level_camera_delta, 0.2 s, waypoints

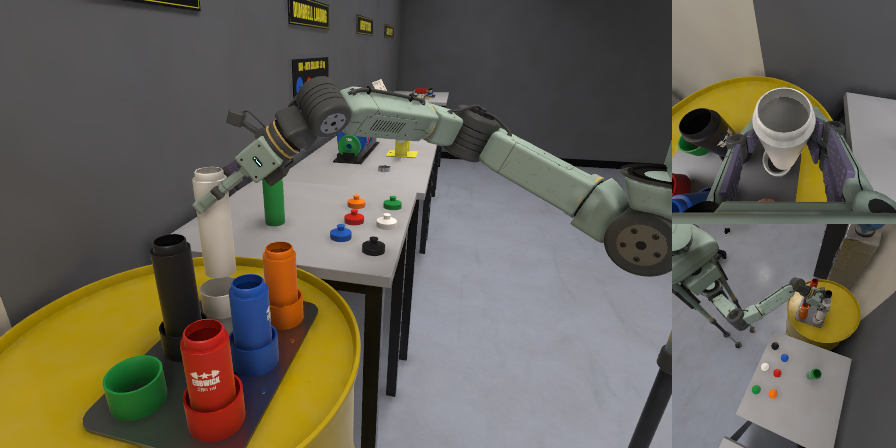R -214 232 674, -80 60 4, 5 0 100, 54. Base. Camera 452, 0 39 92, 100 0 0

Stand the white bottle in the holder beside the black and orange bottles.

R499502487500498499486 B500500500
